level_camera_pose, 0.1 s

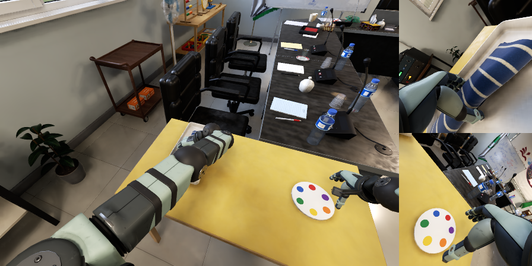R 428 520 258, 0 100 0, 37 0 93, 81, tips 13 -10 103, 18 89 104, 3 89 106, -11 90 102. L -49 647 525, -5 100 2, 94 5 -33, 59, tips 13 -2 104, 18 -73 105, 3 -73 105, -11 -73 102. Base. Camera 664, 0 71 70, 100 0 0
R607630314500600500537500593081t500500500i500500500m500500500r500500500 L488662381495600502594505467059t500500500i500500500m500500500r500500500 B500500500

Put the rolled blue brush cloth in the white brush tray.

R607630315 L488662381495600502594505467054t500496500i500501500
